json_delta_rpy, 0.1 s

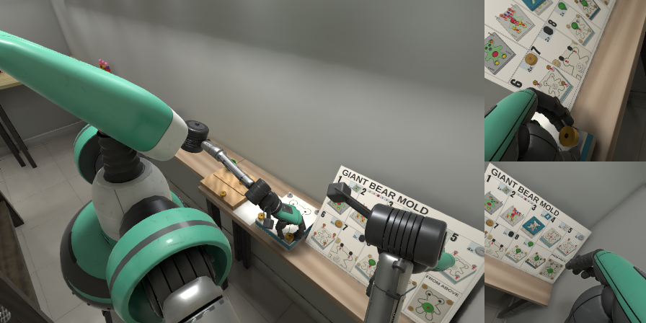R 338 -400 369, 0 0 -100, 100 0 0, 96, tips 15 -12 123, 21 106 124, 4 106 125, -13 107 122, -28 104 102. L 413 -77 67, -1 0 -100, -86 51 1, 29, tips 15 -25 124, 24 -69 125, 6 -69 126, -10 -42 63, -22 -39 57. Base. Camera -12 -479 810, 42 68 -60, 83 -55 -3

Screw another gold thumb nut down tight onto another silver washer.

{"left": {"position": {"x": -0.7, "y": -0.5, "z": -0.5}, "rotation": {"roll": -0.1, "pitch": -0.1, "yaw": 11.5}, "ring": {"ring_x": 0.0, "ring_y": -0.1, "ring_z": 1.7}}}
